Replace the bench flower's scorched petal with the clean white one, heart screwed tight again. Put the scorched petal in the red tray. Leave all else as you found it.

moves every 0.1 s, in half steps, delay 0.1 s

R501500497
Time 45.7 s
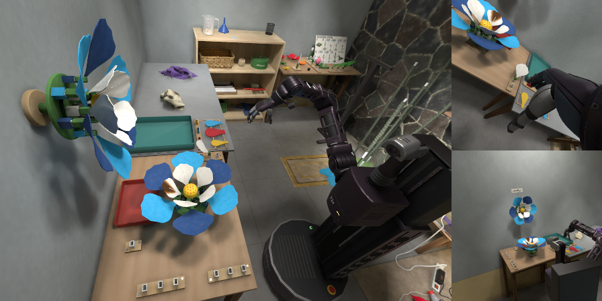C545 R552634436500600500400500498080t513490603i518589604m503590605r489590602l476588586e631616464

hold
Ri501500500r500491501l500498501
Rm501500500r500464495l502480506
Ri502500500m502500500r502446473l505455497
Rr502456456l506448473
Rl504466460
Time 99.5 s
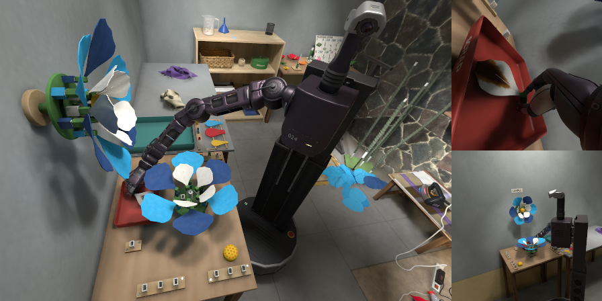C545 R418696374463590478469466411014t513521605i513558606m505537556r492535549l482535545e484620427

Rl500500503
Rm500500505r500499504l500500501
Rl501500501
Rm500499503l501499502
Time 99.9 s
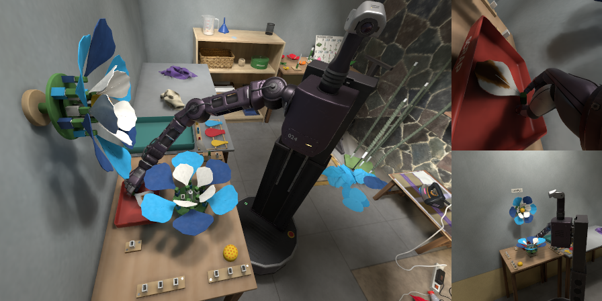C545 R418696374463590478469466411017t513518605i513560606m505536561r492534555l482533548e484620427

Rm500500501
Rt500501500
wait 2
R503478501
R503456505
R497436525
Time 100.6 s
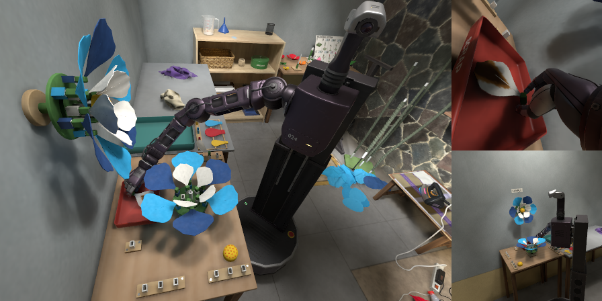C545 R418695374463590478469466411016t513519605i513560606m505536562r492534555l482533550e483619428

R494432549
R491436560
R492446558
R498466537
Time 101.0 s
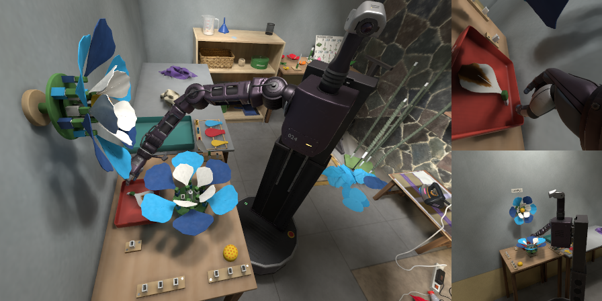C545 R416681383463590478469466411016t513519605i513560606m505536562r492534555l482533550e482606441

hold
hold
hold
hold
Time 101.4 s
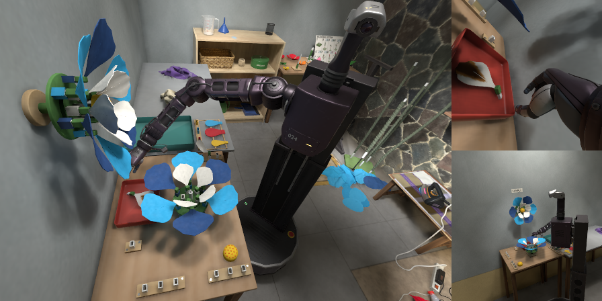C545 R415679387463590478469466411016t513519605i513560606m505536562r492534555l482533550e482605443

R502496499
R502484499e498486497
R502470499e498470497
R502454499e500458500
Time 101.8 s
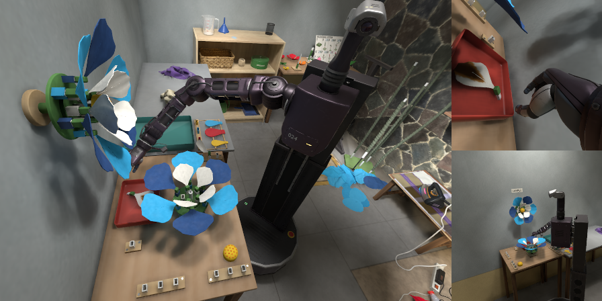C545 R415677387463590478469466411016t513519605i513560606m505536562r492534555l482533550e482604442

R504446500e499452503
R503448501e501454502
R503452501e499454498
R502456499e499458498
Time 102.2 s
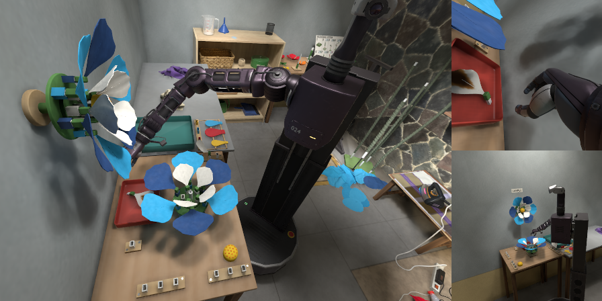C545 R415666387463590478469466411016t513519605i513560606m505536562r492534555l482533550e482593443

R503460498e499462498
R503464501e501466497
R503458501e501462497
R502454499e501456497
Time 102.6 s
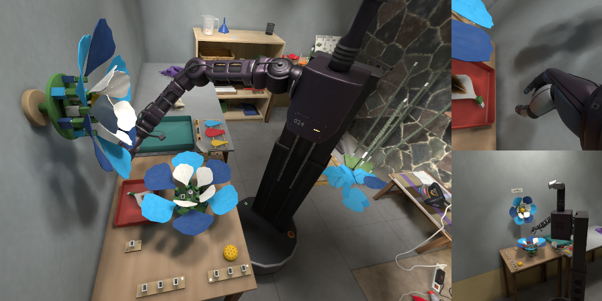C545 R415659387463590478469466411016t513519605i513560606m505536562r492534555l482533550e482587443

R503454498e500456496
R503458498e500458496
R503468498e499466491
R503482501e501480494
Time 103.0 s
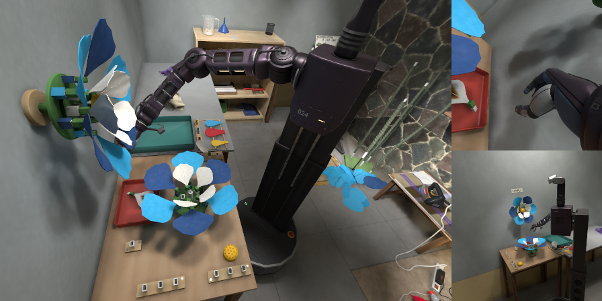C545 R415650386463590478469466411016t513519605i513560606m505536562r492534555l482533550e482578443

hold
hold
hold
hold
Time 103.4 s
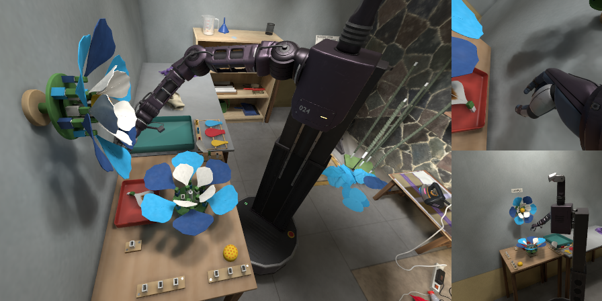C545 R415649387463590478469466411016t513519605i513560606m505536562r492534555l482533550e482575442

R527496509502482499500
R553496520503462498500
R582496535505438497500
R599496543508422495500
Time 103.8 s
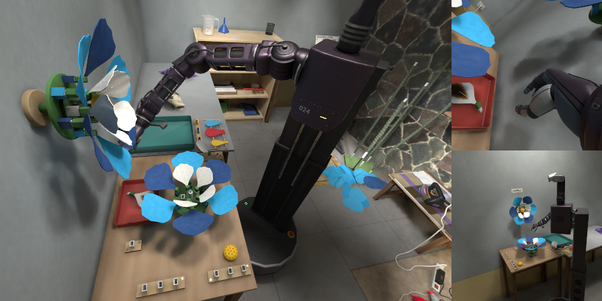C545 R422649389468591474484467407016t513519605i513560606m505536562r492534555l482533550e482574444

R610498548510410494500
R611502550512402492500
R608506550515400493500
R602510548517398496500
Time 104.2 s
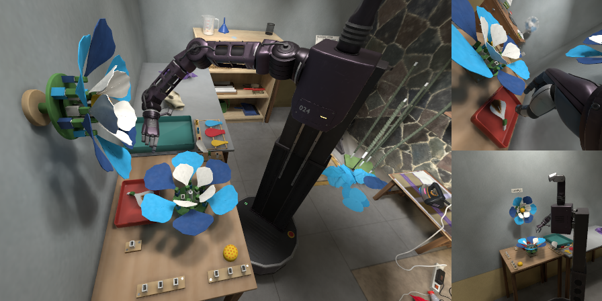C545 R443649398490594466540473412016t513519605i513560606m505536562r492534555l482533550e483571448

R597514547516396499500e491498470
R591518546516396502500
R586520545514396503500
R580526544513398506500
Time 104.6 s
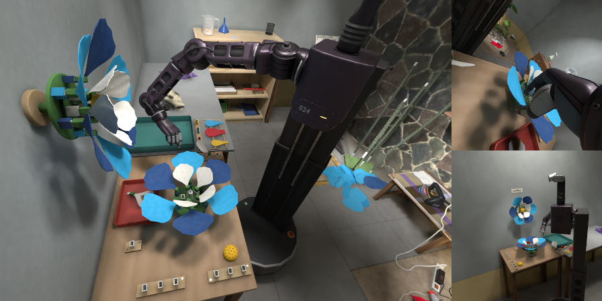C545 R462652408509597477588481456016t513519605i513560606m505536562r492534555l482533550e482570444

R577528546513396509500
R572530546509396511500
R567530545506398510500e495490489
R562532545505396511500e496492491
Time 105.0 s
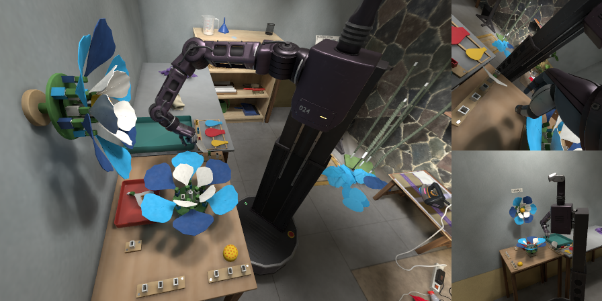C545 R476659418514599493597488522016t513519605i513560606m505536562r492534555l482533550e481569442

R557532544503398512500e500502500
R555534545500396512500e505512511
R551534546499396510500e507518515
R547534544498398511500
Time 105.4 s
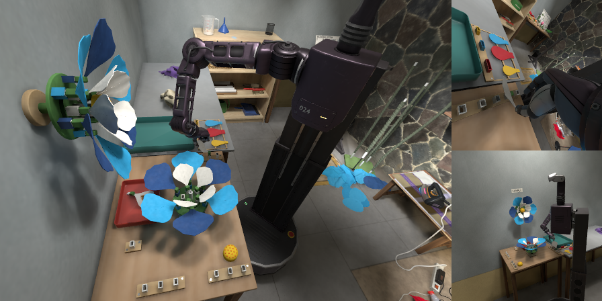C545 R487665427508600502559494580016t513519605i513560606m505536562r492534555l482533550e481569442

R543536541495400510500
R538542537494402509500e508532505
R525546524496424505500e508540502
R513546513497452502500e505538490
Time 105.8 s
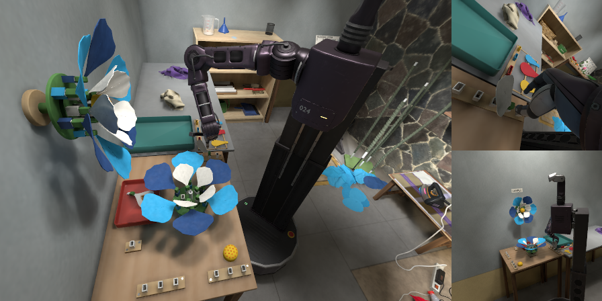C545 R495673436500600501496499600016t513519605i513560606m505536562r492534555l482533550e482574443

R503530505498478501500
hold
hold
R502498499500500500500
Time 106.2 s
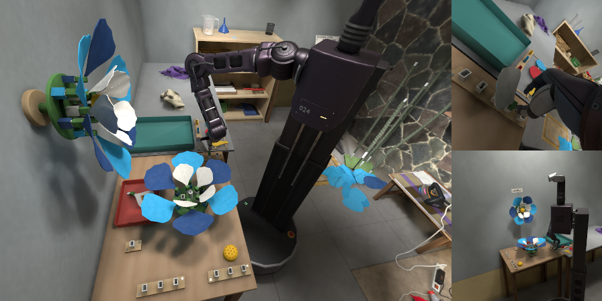C545 R496679437500600500481500598016t513519605i513560606m505536562r492534555l482533550e483579442

hold
R502506499t500501500i500499500
R503518498
R506532498e505526490
R506538498e507532488
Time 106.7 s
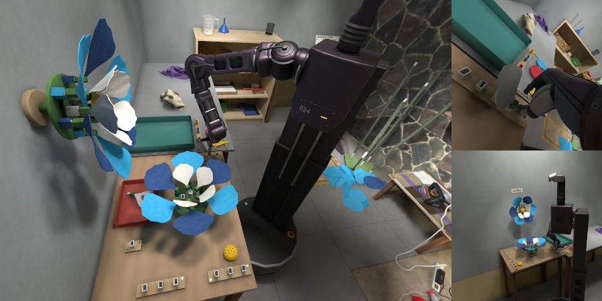C545 R496681437500600500481500598015t513520605i513559606m505536562r492534555l482533550e483580441

R504538500
R502532499
R502522499
R502514499
